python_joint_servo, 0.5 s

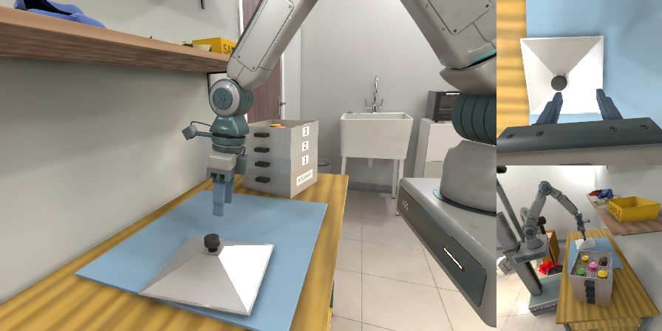R joints -15 33 -17 112 18 29 -12, 564 14 147, 15 0 -99, -4 -100 0, 56. Torso joints 537. Camera 402 543 382, 18 -95 -27, -98 -18 -4
arm.servo_j([-0.266, 0.582, -0.293, 1.951, 0.319, 0.499, -0.205])
arm.gripper.move(0.056)
torso.move(0.537)

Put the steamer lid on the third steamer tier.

arm.servo_j([-0.391, 0.674, -0.336, 1.901, 0.360, 0.457, 0.000])
